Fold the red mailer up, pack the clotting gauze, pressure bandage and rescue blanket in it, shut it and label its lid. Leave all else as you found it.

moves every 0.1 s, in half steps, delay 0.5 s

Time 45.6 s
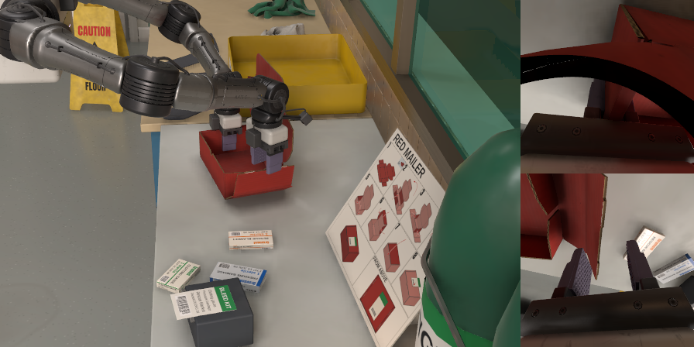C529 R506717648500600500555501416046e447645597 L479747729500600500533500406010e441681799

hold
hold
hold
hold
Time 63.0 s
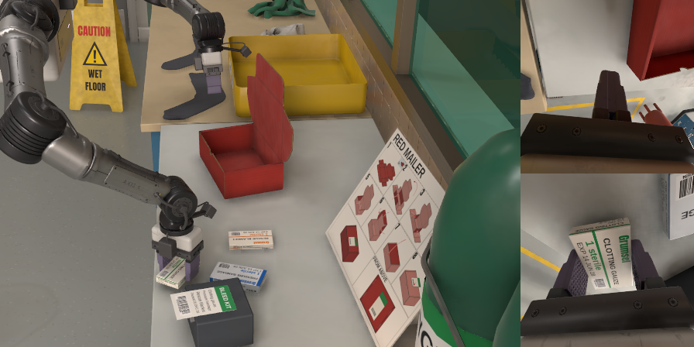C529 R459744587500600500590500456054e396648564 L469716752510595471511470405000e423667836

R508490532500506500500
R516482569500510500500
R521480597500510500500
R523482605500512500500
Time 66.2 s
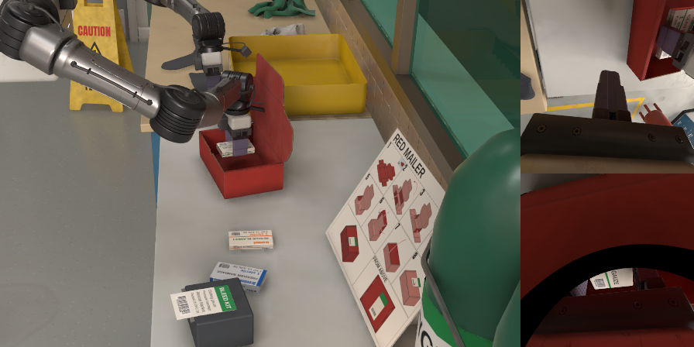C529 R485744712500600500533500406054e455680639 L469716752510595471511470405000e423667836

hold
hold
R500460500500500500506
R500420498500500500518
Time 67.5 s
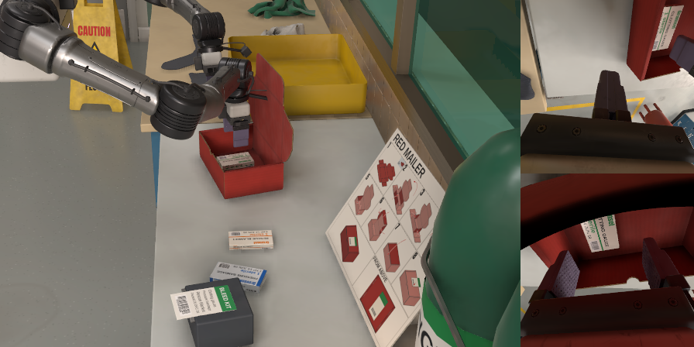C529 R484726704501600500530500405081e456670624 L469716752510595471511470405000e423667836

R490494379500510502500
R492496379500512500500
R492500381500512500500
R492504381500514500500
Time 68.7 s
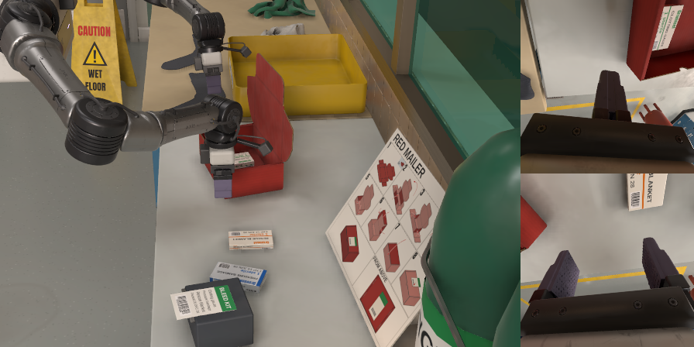C529 R479724630501600500504500400081e420657575 L469716752510595471511470405000e423667836

R493504400500520500500
R495502436498512502500
R497500476498506500500
hold
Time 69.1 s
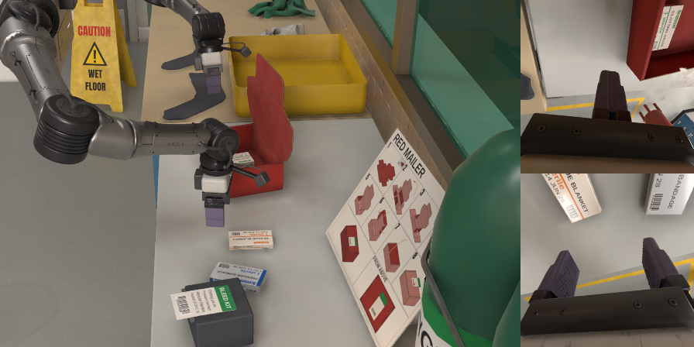C529 R478727606501600500487501401081e409652569 L469716752510595471511470405000e423667836

R502500504500500500500
hold
hold
R520522495
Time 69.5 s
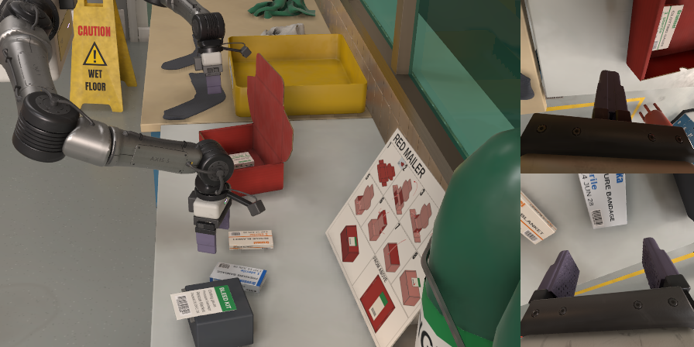C529 R477727589500600500475500403081e405651567 L469716752510595471511470405000e423667836

R541544488500502500500
R557560485
R557562485500502500500
R543564488e548534533
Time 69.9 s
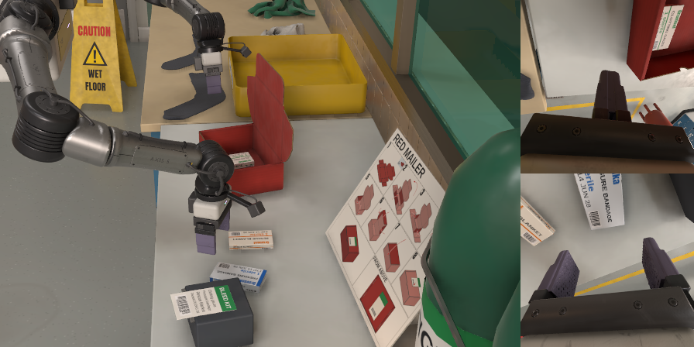C529 R477727589500600500474500403081e405651567 L469716752510595471511470405000e423667836

R522560493500502500497
R510552499498500498496
R502546500
R500526500500500500500
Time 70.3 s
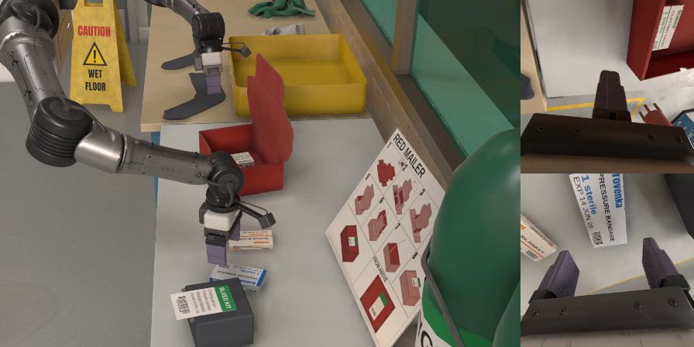C529 R486736587500600500473500404081e414658572 L469716752510595471511470405000e423667836

R498510500500500500497
R500500498500500500500
R500500498500500500497
hold
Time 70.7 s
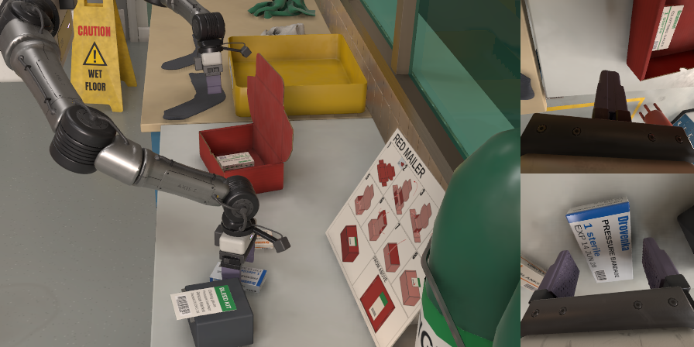C529 R490748586500600500473500404077e419663577 L469716752510595471511470405000e423667836

R500498500500500500497
R500498500
R500500500500500500497
hold
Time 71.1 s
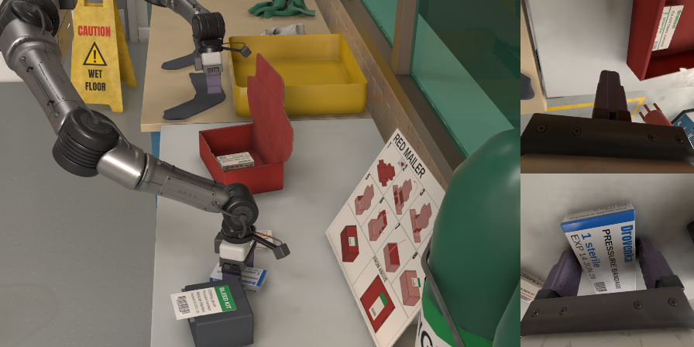C529 R490750586500600500473500404071e420664577 L469716752510595471511470405000e423667836

R500500500500500500497
hold
R500500500500500500497
R500500500
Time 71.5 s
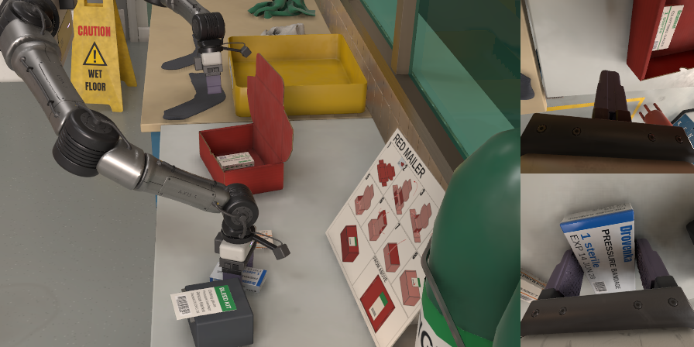C529 R490750586500600500473500404065e420664577 L469716752510595471511470405000e423667836

R500500500500500500497
hold
R500498500
R500488500
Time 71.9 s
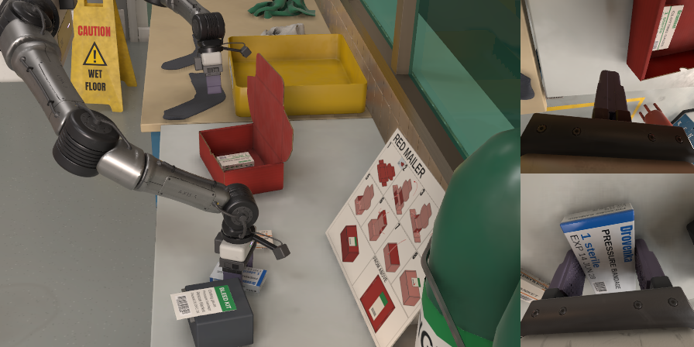C529 R490750586500600500473500404059e420664577 L469716752510595471511470405000e423667836

R500474500
R502452500
R500442500
R500456500
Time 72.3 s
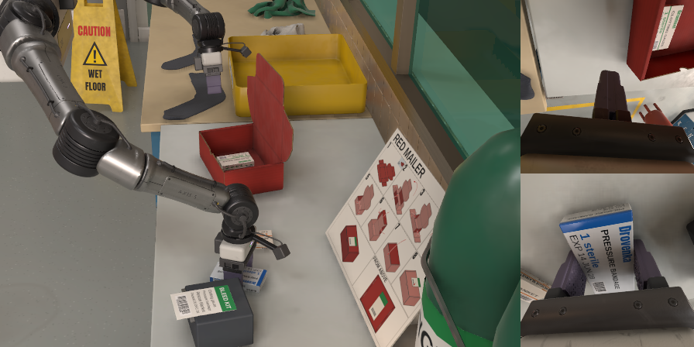C529 R490750586500600500473500404057e420664577 L469716752510595471511470405000e423667836

hold
hold
hold
R502488534500492500500
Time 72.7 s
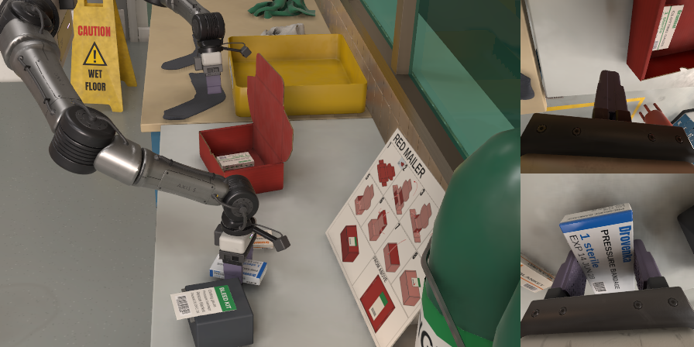C529 R490742586500600500473500404057e418660575 L469716752510595471511470405000e423667836

R504478570500484500500
R507472602500482500500
R506476608500484500500e529496516
R504476612500484500500
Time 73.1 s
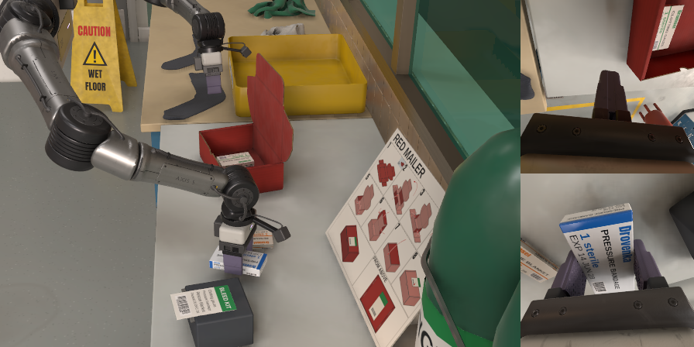C529 R490740586500600500473500404057e417659574 L469716752510595471511470405000e423667836

R504476610500484500500
R504474612500484500500
R502472610500482500500
R502468608500480500500
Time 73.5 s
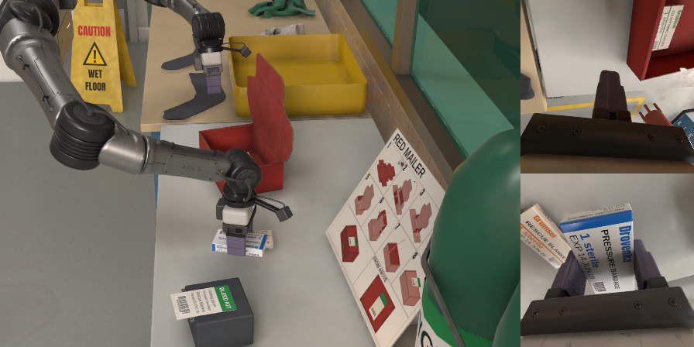C529 R491735604500600500484500401057e420659576 L469716752510595471511470405000e423667836

R502464608502476500500
R500464608502472500500e548498541
R498466610500468500500e552496547
R498480610500470500500e553502555
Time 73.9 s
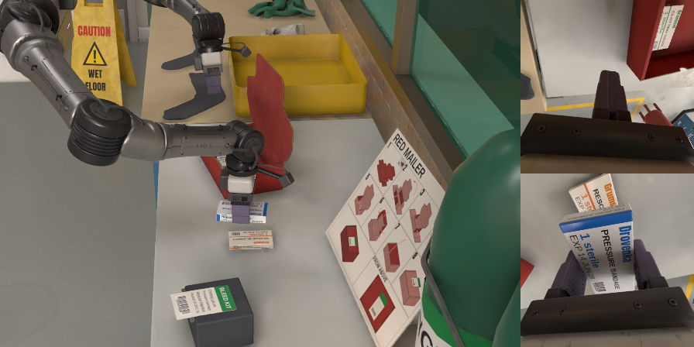C529 R492730626500600499495499400057e428660581 L469716752510595471511470405000e423667836

R498496612500474500500
R498510612500482502500
R500516614500486500500
R502522612502490500500
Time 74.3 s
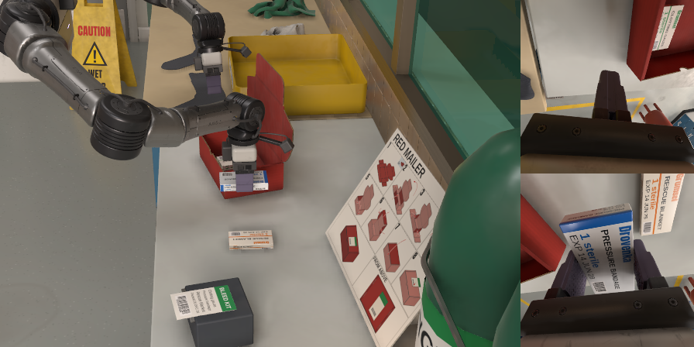C529 R491723648500600500514500401057e437660589 L469716752510595471511470405000e423667836

R502528608502492500500
R501544590
R500562570500496500500e519532567
R500582536e506536546
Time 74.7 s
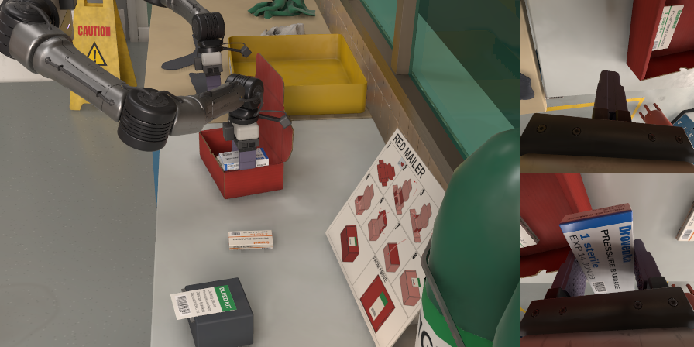C529 R491724671500600500529500404057e448664604 L469716752510595471511470405000e423667836

R501592512e494540530
R500582498
R500556498500500498509
R500528500
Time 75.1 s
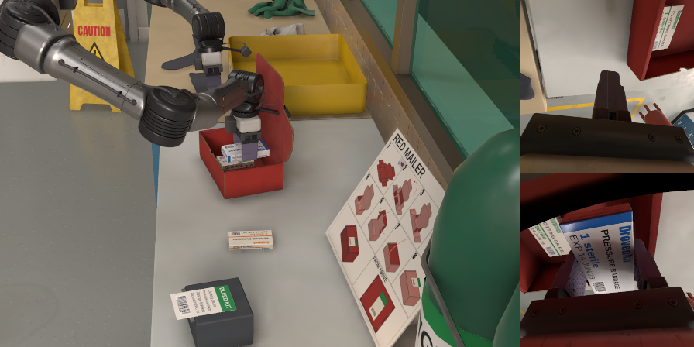C529 R491732690500600500533500406057e454671620 L469716752510595471511470405000e423667836

R500510500500500500500
hold
hold
hold
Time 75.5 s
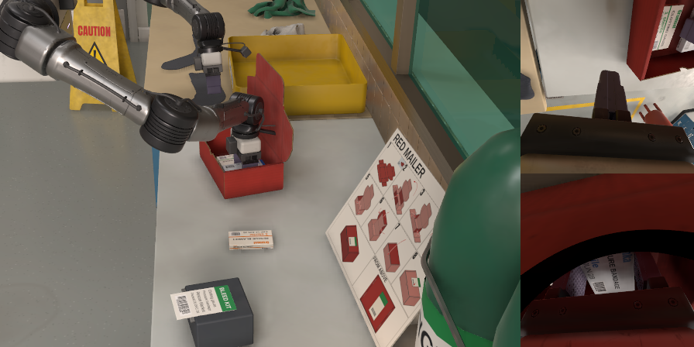C529 R491748692500600500533500406057e452678625 L469716752510595471511470405000e423667836

hold
hold
R502460498500500500506
R500420498500500500513
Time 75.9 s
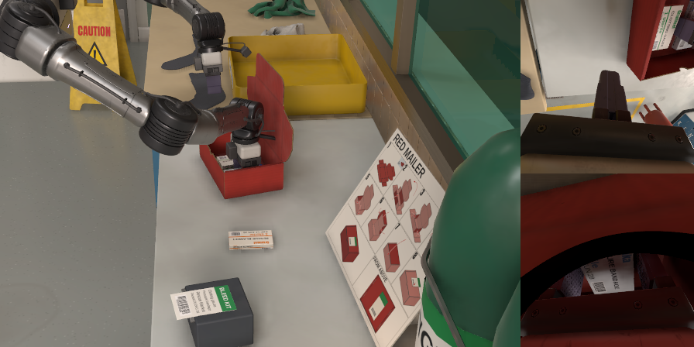C529 R491749692500600500533500406066e452678625 L469716752510595471511470405000e423667836

R502394492500502500500
R497398480502506500500e506448462
R493424444502510500500
R487456407502510502500
R484478385502510502500
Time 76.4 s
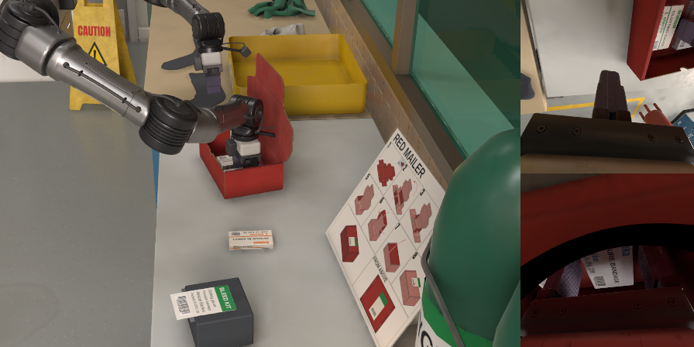C529 R491742692500600500533500406079e453675623 L469716752510595471511470405000e423667836

R482484383502508502500
R484488385502508500500
R486492385500508500500
R486498383500508502500e440472425
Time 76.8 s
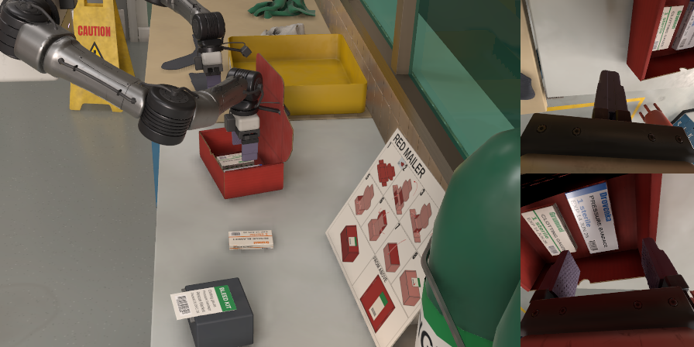C529 R490726682500600501528501404079e451667611 L469716752510595471511470405000e423667836

R484502383500510502500
R486510383500512500500
R484520385498514500500
R486522391496516500500
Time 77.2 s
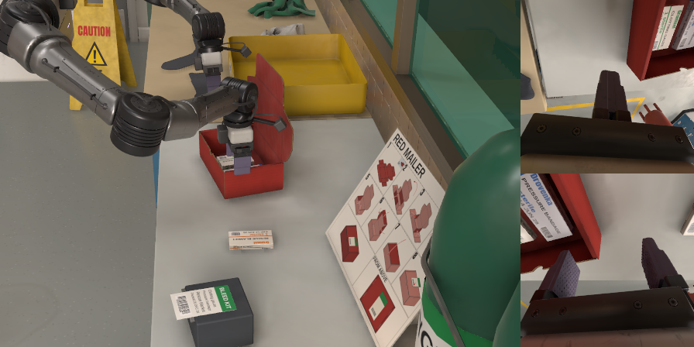C529 R487723658500600503522502403079e439663592 L469716752510595471511470405000e423667836

R487518403496514500500
R493508440496508500500
hold
R502500500
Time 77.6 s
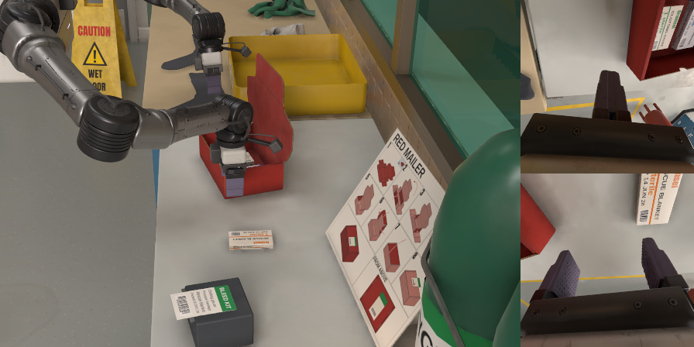C529 R484725634500600502515502401079e426658579 L469716752510595471511470405000e423667836

hold
R502504500500500500497
R520522501
R540544502500502500500
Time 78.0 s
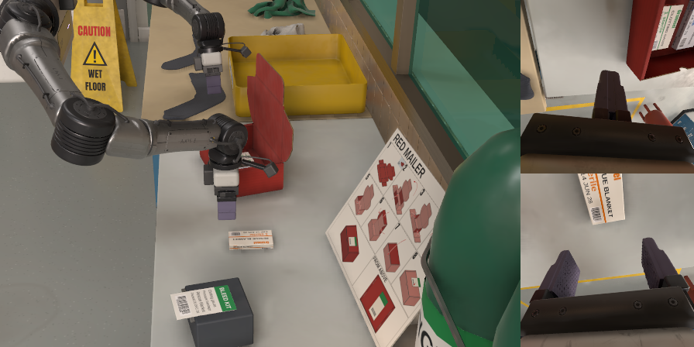C529 R482727621500600500508500400079e420657575 L469716752510595471511470405000e423667836

R554558505e542528536
R556562503e544530540
R546562502e536530538
R528562501500500498497e524530531
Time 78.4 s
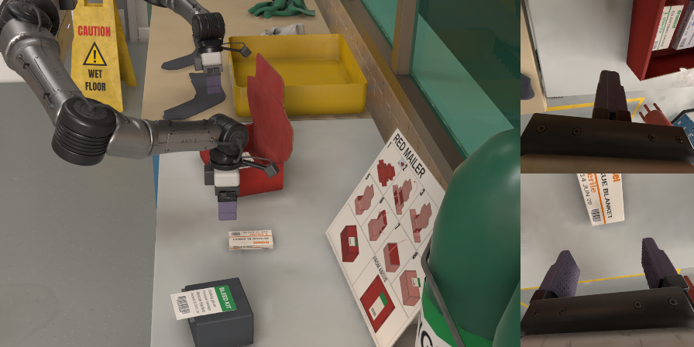C529 R484729621500600500508500400079e421658576 L469716752510595471511470405000e423667836

R512554501500500498496
R504544500500500500497
R500526500
R500510500500500500497
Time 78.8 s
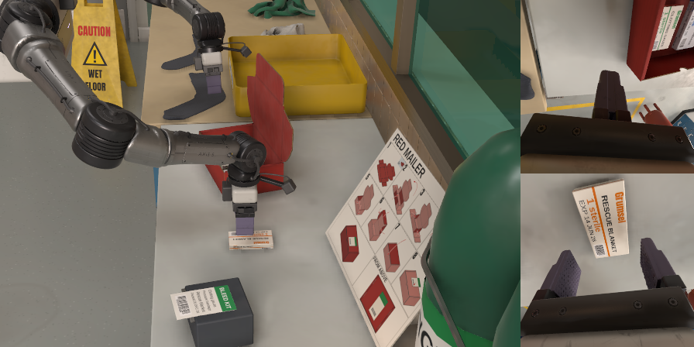C529 R494741621500600500507500400076e429664584 L469716752510595471511470405000e423667836

R500500498
R500498498500500498497
hold
R500500500500500500497
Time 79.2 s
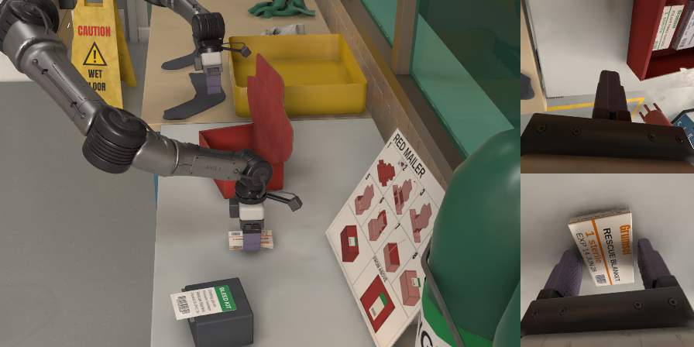C529 R496750622500600500507500400070e431668587 L469716752510595471511470405000e423667836

hold
R500500500500500500497
hold
R500500500500500500497
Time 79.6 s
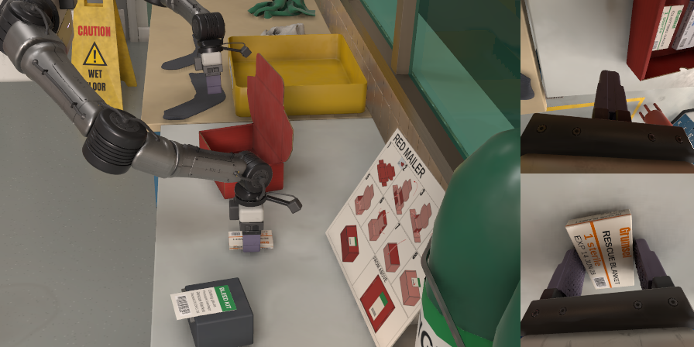C529 R496750621500600500507500400064e431668587 L469716752510595471511470405000e423667836

hold
R500500500500500500497
hold
R500498500
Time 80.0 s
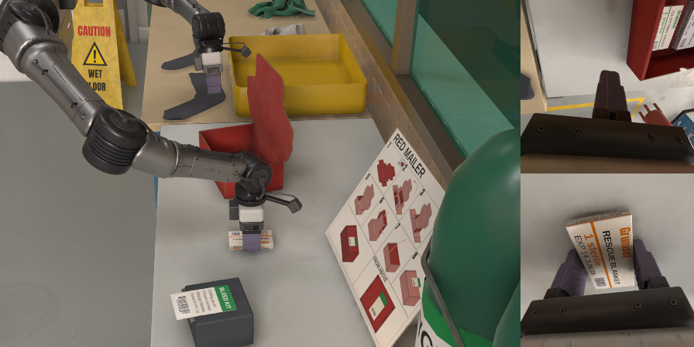C529 R496750621500600500507500400058e431668587 L469716752510595471511470405000e423667836

R500488500
R500474500
R502452500
R500442500
R500458500
R500484500
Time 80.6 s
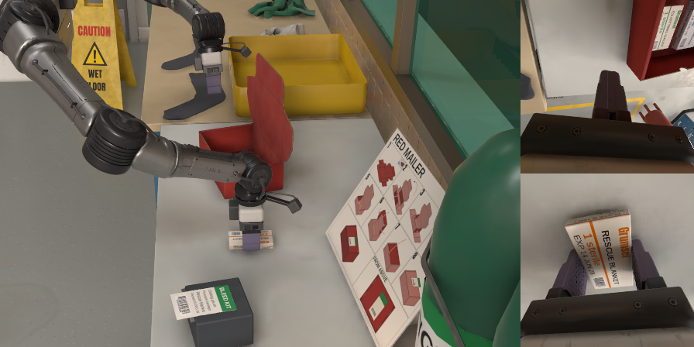C529 R496750621500600500507500400055e431668587 L469716752510595471511470405000e423667836

hold
R500500502
R500498504
R498486530
